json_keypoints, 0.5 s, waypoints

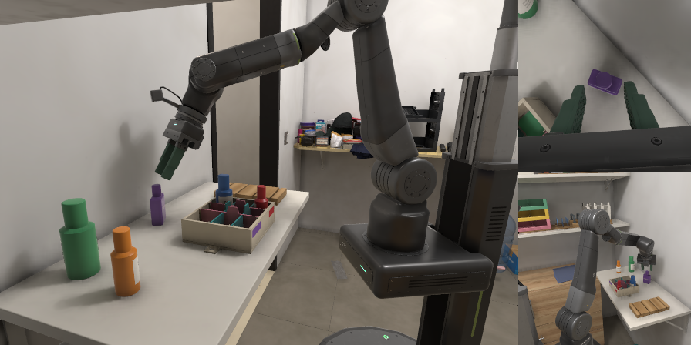R 654 29 118, 45 22 -86, 45 -89 0, 40. Camera 517 708 284, -11 -96 -25, -99 11 0
{"arm": {"points": [600.4, 1.6, 221.9, 640.8, 55.6, 118.1, 667.8, 1.5, 118.1]}}

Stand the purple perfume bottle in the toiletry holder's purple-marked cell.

{"arm": {"points": [619.3, 11.9, 184.9, 659.8, 65.9, 81.1, 686.8, 11.8, 81.1]}}
